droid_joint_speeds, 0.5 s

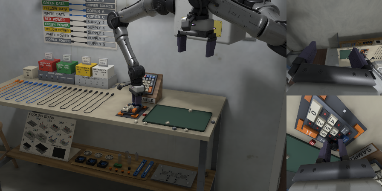R joints -22 73 -61 116 10 -42 99, 60 -400 60, 0 0 -100, -42 -91 0, 25. L joints 77 41 -58 102 85 -115 57, 524 225 538, 0 0 -100, 0 -100 0, 94. Torso joints 587. Base. Camera 1516 783 800, -74 -58 -35, -62 79 1

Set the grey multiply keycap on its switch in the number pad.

[0.01, 0.00, 0.02, -0.04, 0.04, 0.02, 0.02, 0.77, 0.00, 0.00, 0.00, 0.00, 0.00, 0.00, 0.00, 0.00, 0.000, 0.000, 0.000, 0.000]
